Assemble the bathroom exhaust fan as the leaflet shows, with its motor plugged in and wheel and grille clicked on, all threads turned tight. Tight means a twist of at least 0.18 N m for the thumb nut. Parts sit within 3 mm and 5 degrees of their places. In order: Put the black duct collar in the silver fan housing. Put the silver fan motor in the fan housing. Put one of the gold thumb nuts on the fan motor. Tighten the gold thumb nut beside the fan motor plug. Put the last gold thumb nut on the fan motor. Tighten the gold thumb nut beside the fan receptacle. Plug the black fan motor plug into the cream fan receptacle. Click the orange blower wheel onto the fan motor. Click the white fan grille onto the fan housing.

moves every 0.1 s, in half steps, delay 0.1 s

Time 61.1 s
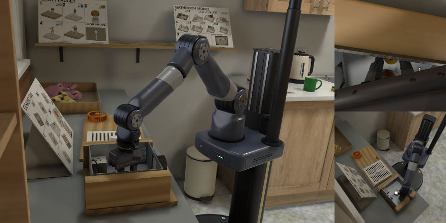C518 R478638479500600500432500427032e527534530

R499498503500378500500
R501498502500378500500
R501498502500380500500
R501498502500380500500
R501498502500380500500
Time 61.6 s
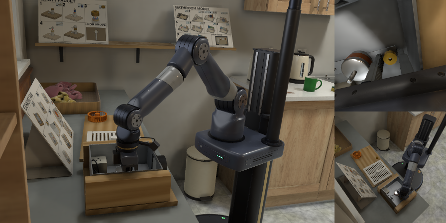C518 R478638479500600500537500407032e527534530

R502498503500378500500
R502498503500380500500
R499498503500380500500
R499498503500380500500
R501498502500382500500
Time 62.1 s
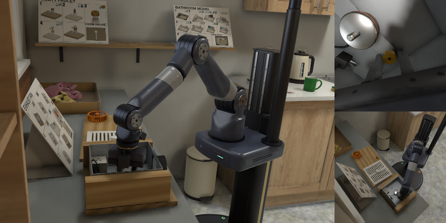C518 R478638479501600500600499494032e527534530

R501498502499382503500
R501498502499378503500
R501498502500380500500
R501498502502378499500
R501498502500380500500
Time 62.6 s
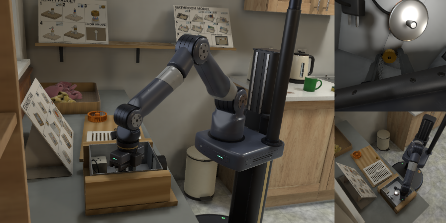C518 R478638479500600500549500587032e527534530

R501498502498380501500
R501498502498382501500
R499498503500390500468
R501498502500430500500
hold
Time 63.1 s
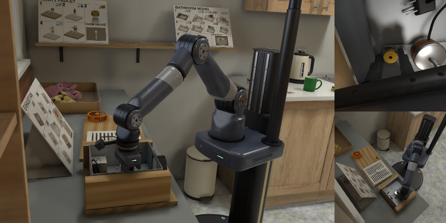C518 R478638479501600500449500586032e527534530

R501498502
hold
hold
hold
hold
R503498501500508500500
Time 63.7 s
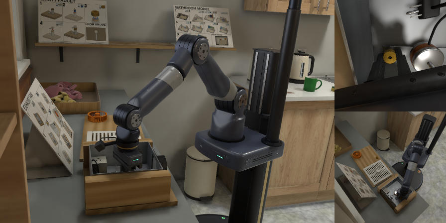C518 R478638479500600500445500584025e527534530

R503498501500550500500
R503498501500594500500
R501498502500616500500
R501498502500620500500
R501498502500620500500
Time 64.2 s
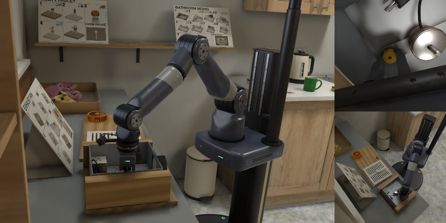C518 R478638479500600500500500600025e527534530

R502498503500620500500
R502498503500620500500
R502498503500622500500
R502498503500622500500
R503498505500620500500
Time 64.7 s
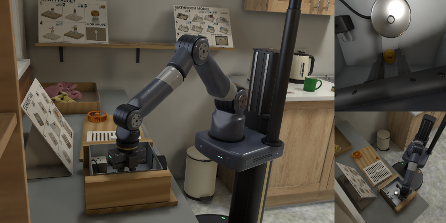C518 R478638479500600500594500533025e527534530

R503498505500620500500
R505498504499622498500
R505498504499620498500
R505498504499620498500
R505498504499620498500
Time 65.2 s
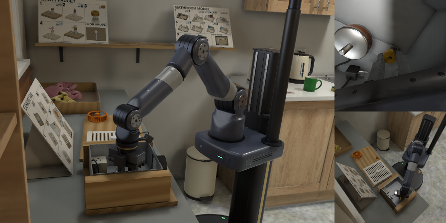C518 R478638479500600500578500438024e527534530

R507498503499620498500
R507498503499620498500
R507498503499620498500
R507498503499620498500
R507498503499622498500
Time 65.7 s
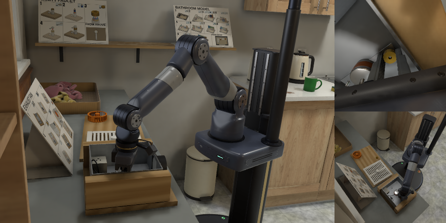C518 R477638479500600500478500402024e527534530

R506498501499622498500
R506498501497618499500
R506498501497622499500
R506498501497622499500
R504498500499620498500
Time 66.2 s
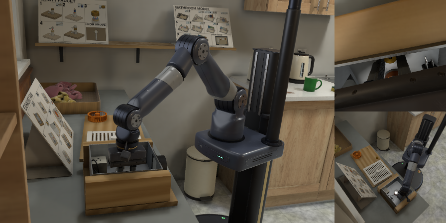C518 R478638479500600500403500477024e527534530

R504498500499612498500
R504498500499572498500
hold
hold
hold
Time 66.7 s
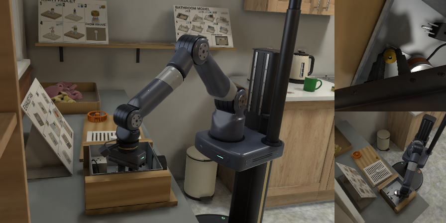C518 R478638479500600500414500551024e527534530

R503498501499500498510
R503498501499500498508
R503498501
hold
R501498502498472501500
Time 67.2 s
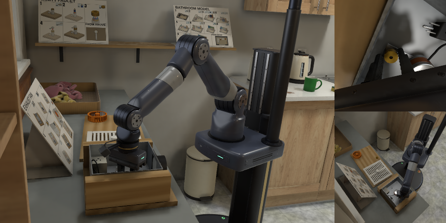C518 R478638479501600500414500551032e527534530

R501498502498426501500
R501498502500394500500
R499500503500380500500
R499498503500380500500
R502498503500380500500
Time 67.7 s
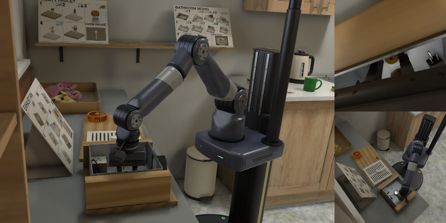C518 R478639479501600500404501474032e527534530

R501498502500378500500
R501498502498380501500
R501498502498378501500
R501498502501380502500
R501498502501380502500
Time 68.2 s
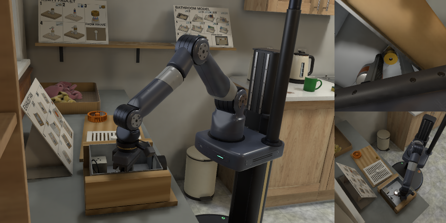C518 R478638479501600500482500402032e527534530

R501498502500380500500
R499498503500380500500
R499498503500380500500
R501498502500380500500
R502498503500380500500
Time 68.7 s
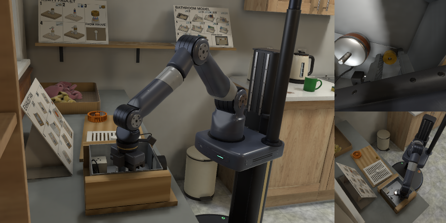C518 R478638479500600500581500441032e527534530

R501498502500378500500
R501498502501378502500
R501498502501380502500
R501498502500380500500
R499498503500380500500
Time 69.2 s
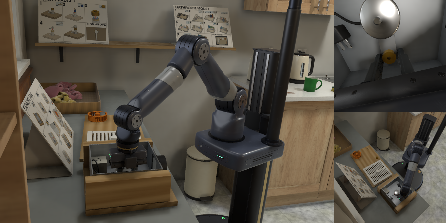C518 R478638479500600501588500547032e527534530

R499498503498380501500
R501498502498380501500
R502498503500378500500
R502498503500378500500
R501498502500378500500
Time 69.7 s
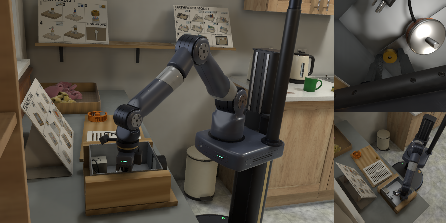C518 R478638479500600500496500600032e527534530

R501498502500406500468
R501498502500456500500
hold
R500498500498498501500
R500498500498526501500
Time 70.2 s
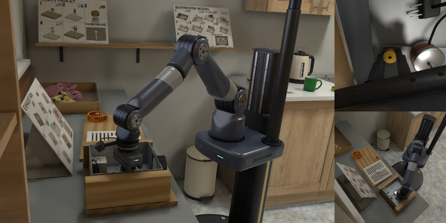C518 R478638479501600500445500584024e527534530

R500498500500574500500
R500498500500610500500
R500498500500622500500
R501498502500620500500
R501498502500620500500
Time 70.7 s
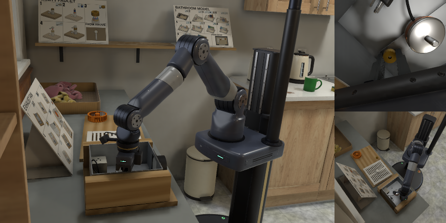C518 R478639479500600500523500597024e527534530

R500498504500620500500
R500498504500622500500
R500498504500620500500
R503498505500620500500
R503498505500620500500
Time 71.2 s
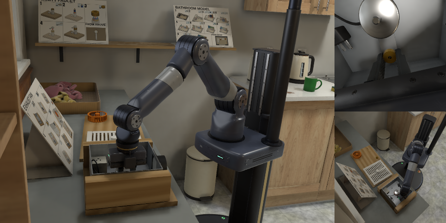C518 R478639479500600500597500522024e527534530

R504498507500620500500
R504498507500620500500
R506498506499620498500
R506498506499622498500
R508498505501622497500
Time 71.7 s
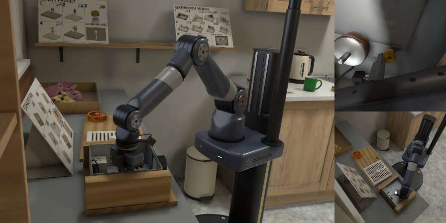C518 R477639479499600500563500422024e527534530

R508498505501620497500
R508498505498620497500
R508498502498622497500
R508498502499620498500
R508498502499618498500
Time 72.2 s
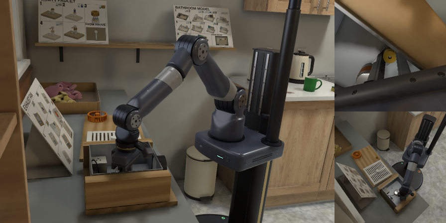C518 R477639479500600500447500415024e527534530

R507498500499620498500
R507498500499620498500
R506498499497622499500
R506498499497620499500
R506498499497618499500
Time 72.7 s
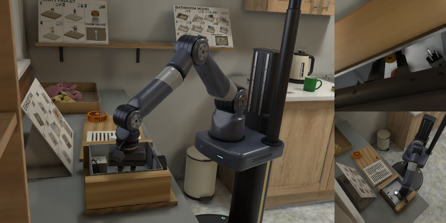C518 R478639480500600501400500500024e527534530

R503498498497592499500
R503498498497548499500
hold
hold
R503498498497500499510
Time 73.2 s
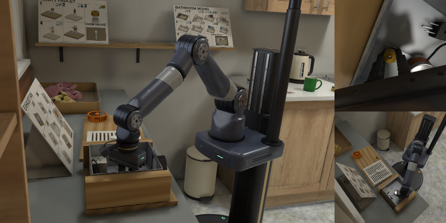C518 R478639480500600500414500551024e527534530

R503498498497500499508
hold
R501498502500498500500
R500498504500492500500
R501498502500458500500
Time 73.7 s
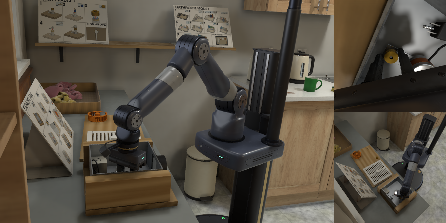C518 R478639479500600500414500551032e527534530

R501498502500420500500
R501498502500400500500
R499498503500398500500
R499498503500398500500
R501498502500398500500
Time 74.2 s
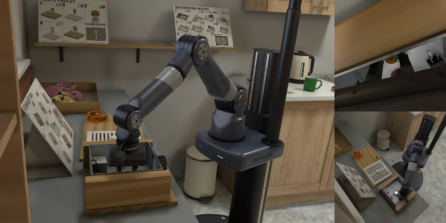C518 R478639479501600500403501477032e527534530

R501498502498396501500
R501498502498400501500
R502498503500400500500
R502498503500398500500
R501498502500396500500
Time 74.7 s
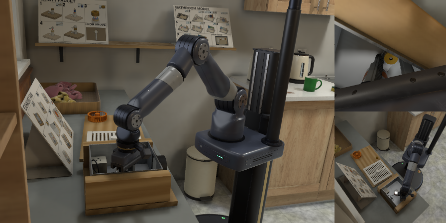C518 R478639479500600500462500407032e527534530

R501498502500398500500
R501498502500400500500
R501498502500398500500
R499498503501400502500
R499498503501404502500
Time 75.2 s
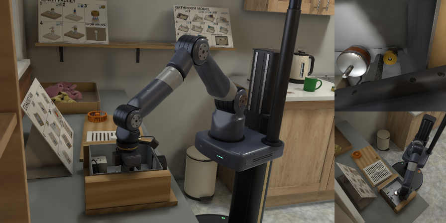C518 R478639479501600500554500416032e527534530

R501498502500440500500
hold
hold
R501498502500500500468
hold
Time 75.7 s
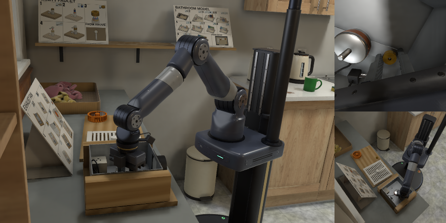C518 R478639479500600501580500440032e527534530

hold
hold
R503498501498508501500
R503498501498542501500
R503498501499580498500
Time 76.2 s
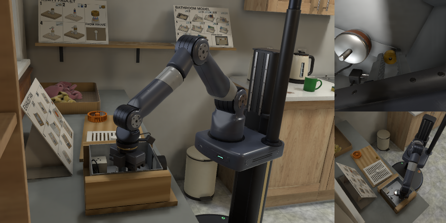C518 R478639479500600500577500436025e527534530

R503498501499600498500
R503498501499600498500
R503498501499602498500
R503498501500602500500
R504498502500602500500
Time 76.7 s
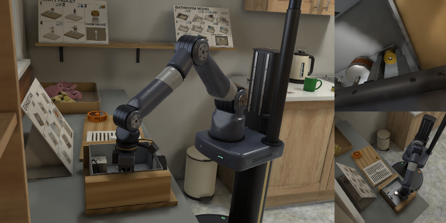C518 R478639479500600501497501400025e527534530

R504498502497600499500
R504498502497602499500
R502498503500604500500
R502498503500602500500
R504498502499602498500
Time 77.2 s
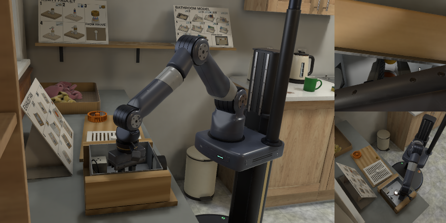C518 R478639479500600500413500451025e527534530

R504498502499602498500
R505498504499600498500
R503498505500586500500
R505498504502564499500
R504498502502542499500
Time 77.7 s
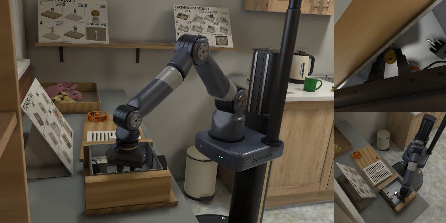C518 R478639479500600499403500524025e527534530

R504498502500526500500
R504498502499514498500
hold
R504498502500504500500
hold
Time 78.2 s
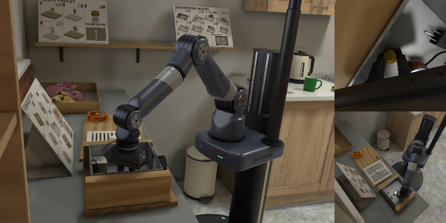C518 R478639479500600500408500539025e527534530

hold
R504498502499500498510
R504498502499500498507
hold
hold
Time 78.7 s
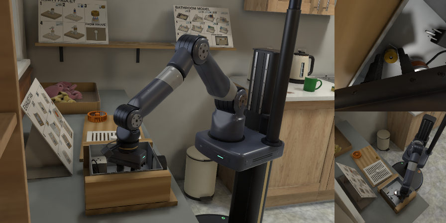C518 R478639479500600499408501540032e527534530

hold
hold
R501498502500500500468
hold
hold
hold
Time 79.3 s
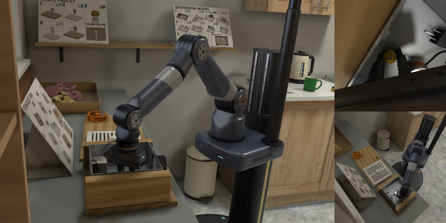C518 R478639479500600499408501540025e526534530

R504498502500502500500
R504498502500512500500
R504498502500522500500
R503498501500522500500
R503498501500516500500
R503498501500510500500
